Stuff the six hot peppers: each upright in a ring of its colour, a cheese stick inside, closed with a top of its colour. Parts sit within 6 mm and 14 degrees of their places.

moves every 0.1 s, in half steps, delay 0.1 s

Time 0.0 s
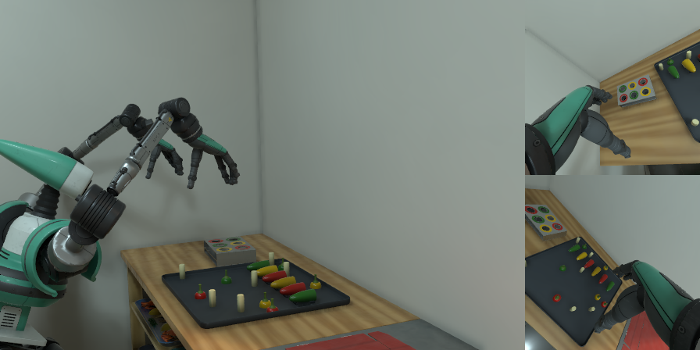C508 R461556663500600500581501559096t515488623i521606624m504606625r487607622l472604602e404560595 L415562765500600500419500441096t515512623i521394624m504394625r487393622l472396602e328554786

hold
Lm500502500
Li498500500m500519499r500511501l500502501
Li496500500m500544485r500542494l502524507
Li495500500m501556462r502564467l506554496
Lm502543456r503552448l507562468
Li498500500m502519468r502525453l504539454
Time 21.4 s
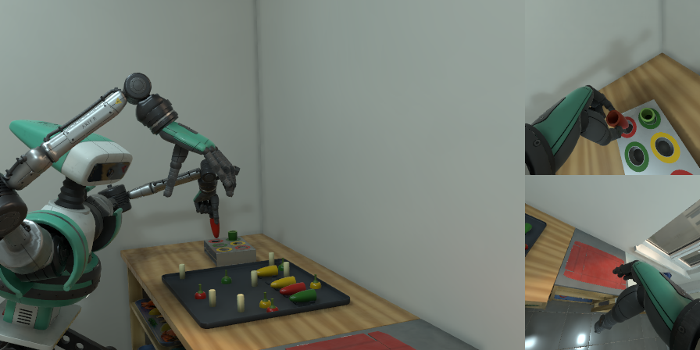C508 R465543551500600500600500502096t515488623i521606624m504606625r487607622l472604602e375543528 L451610803515599506536500407017t515476624i515431625m506456573r490460565l478461558e371584773

L504538498
L504538498
L501536498
L500532500t500499500i500501500
L500528500t500501500i500499500
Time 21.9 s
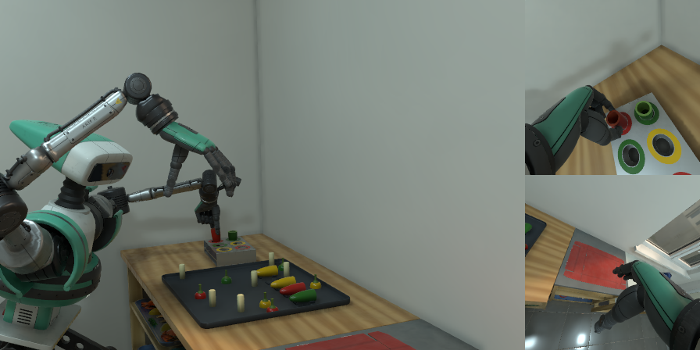C508 R465544551499600500600501502096t515488623i521606624m504606625r487607622l472604602e375543528 L452619803515599506536500407017t515476624i515431625m506456573r490460565l478461558e369586773

L500516500t500502500i500498500
Lt500503500i500497500
Lt500503500i500497500
Lm500500501r500500501l500500501
L498496499
L500484500i500499500
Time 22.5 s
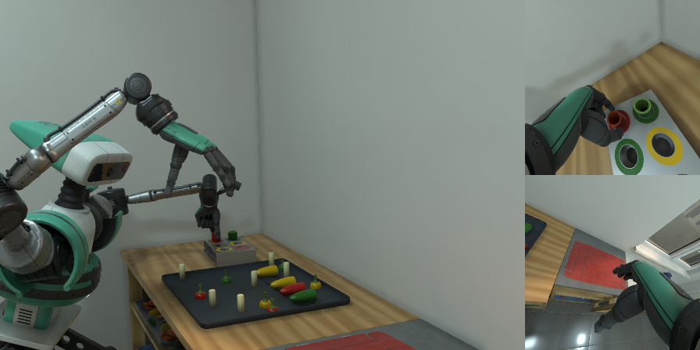C508 R465543551500600500600500502096t515488623i521606624m504606625r487607622l472604602e375543528 L452622803515599505536500407022t515479624i515427625m506456573r490460565l478461559e369586773

L504468495t501503500i500497500m500500501
L517456473499500502500
L533454448499500504500t500502500
L548468424499500504500
L558484411499500504500
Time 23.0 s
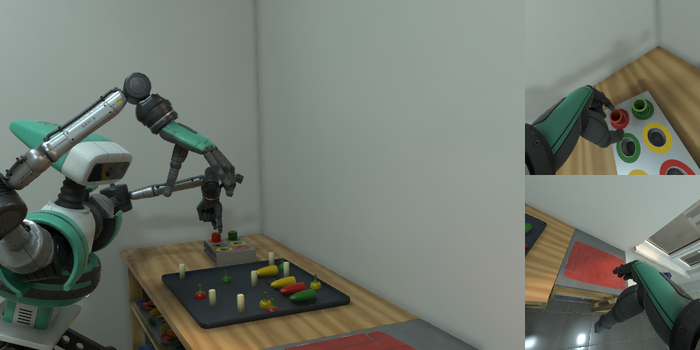C508 R464543551500600500600500502096t515488623i521606624m504606625r487607622l472604602e375543528 L455615798514599505536500407026t515482624i515424625m506456574r490460566l478461559e373582773

L562496404498500506500
L564502403498500506500
L564510403496500505500
L562512402496500505500
L562514402496500505500
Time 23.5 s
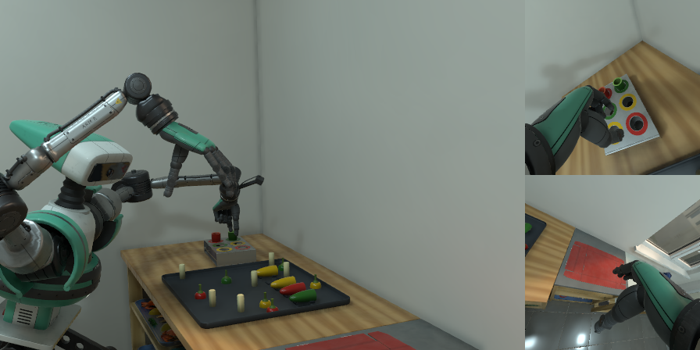C508 R465544551500600500600500502096t515488623i521606624m504606625r487607622l472604602e375543528 L471614774509600504537501407027t515482624i515424625m506456574r490460566l478461559e393571768

L561516403498500506500e583474447
L562518404496500505500e584478440
L562516404496500505500
L562520404496502505500
L562518404496502505500e575490418
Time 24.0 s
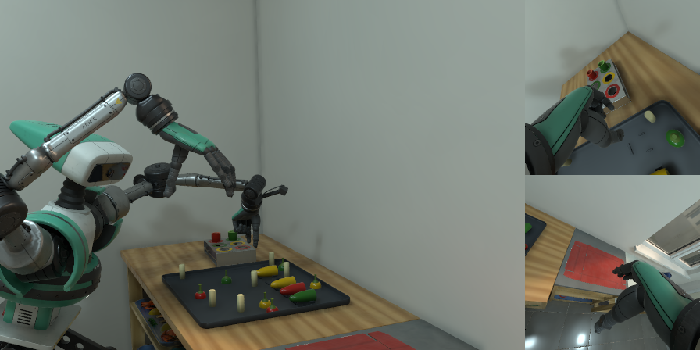C508 R465544551499600500600501502096t515488623i521606624m504606625r487607622l472604602e375543528 L487618749504600502537500407027t515482624i515424625m506456574r490460566l478461559e414566754

L554518413498500503500e566488417
L546512427499500502500
L533510448499500502500
L522506467
L509502484
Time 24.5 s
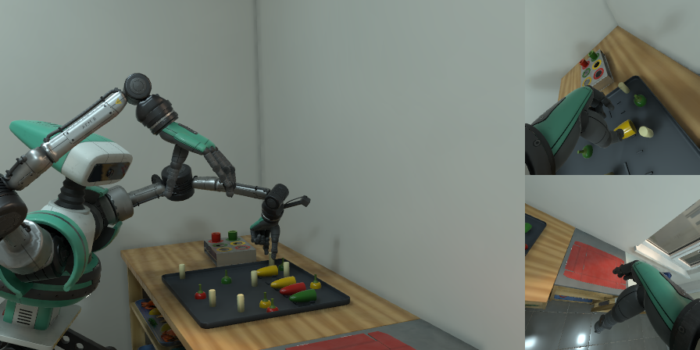C508 R465544551499600500600501502096t515488623i521606624m504606625r487607622l472604602e375543528 L500623729500600500537500407027t515482624i515424625m506456574r490460566l478461559e430566736

hold
hold
hold
hold
L500514503
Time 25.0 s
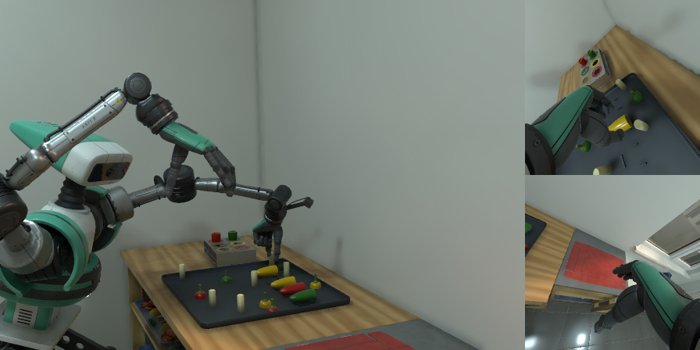C508 R465543551500600500600500502096t515488623i521606624m504606625r487607622l472604602e375543528 L501623727500600500537500407027t515482624i515424625m506456574r490460566l478461559e431566734

L500530503
L500546503
L500548500t500497500i500503500
L498542499t500495500i500508500
L500528500t500495500i500510500
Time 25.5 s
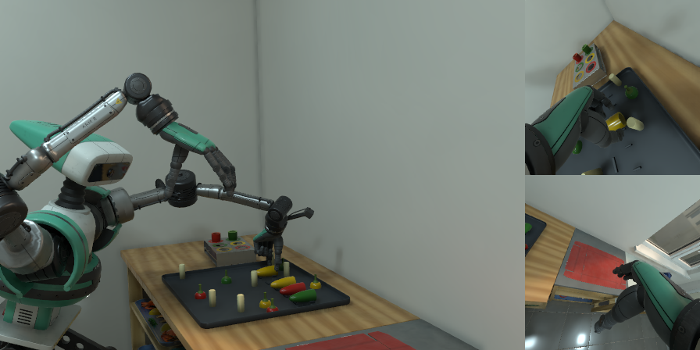C508 R465544551499600500600501502096t515488623i521606624m504606625r487607622l472604602e375543528 L501632727500600500537500407025t515481624i515425625m506456574r490460566l478461559e432570734

L499514502t500496500i500505500
Lt500496500i500504500
Lt500499500i500502500
Lt500501500m500500499r500500499l501500499
hold
hold
